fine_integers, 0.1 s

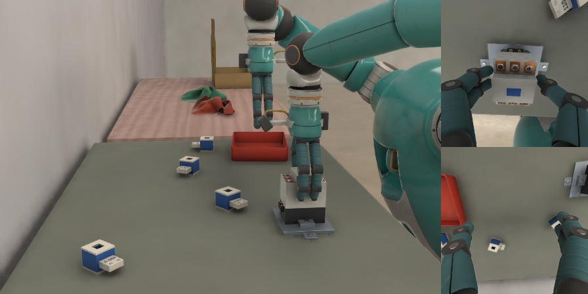R 439 10 1008, 0 0 -100, 0 100 0, 126, tips 0 -75 146, 12 74 147, -12 74 147. L 382 236 923, 0 1 -100, 5 -100 -1, 66, tips 0 42 146, 12 -41 147, -12 -41 146. Base. Camera 543 1149 1237, -1 -97 -26, -100 2 -1
43926,1016,100797,4,31406,14,12610,0,-7488,14559,1151,7362,14675,-1152,7362,14675,38151,23604,92331,-31327,-834,6,6574,0,4208,14567,1151,-4076,14650,-1152,-4077,14650,0,0,0

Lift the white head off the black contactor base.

43924,1027,100787,1,31410,16,12610,0,-7487,14559,1151,7360,14675,-1152,7360,14675,38151,23606,92363,-31334,-832,4,5689,0,3708,14567,1152,-3576,14650,-1151,-3577,14650,-7,-16,0
